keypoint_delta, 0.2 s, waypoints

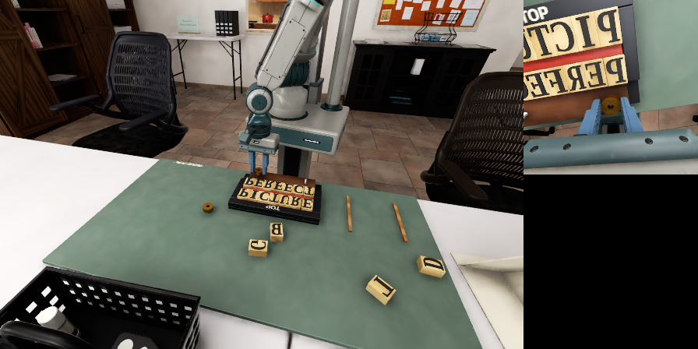R -4 413 622, 0 100 0, -94 0 33, 29. Base. Camera 476, 1 57 82, 100 -1 0

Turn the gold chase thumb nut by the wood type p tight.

R500500501508500498491499503 B500500500
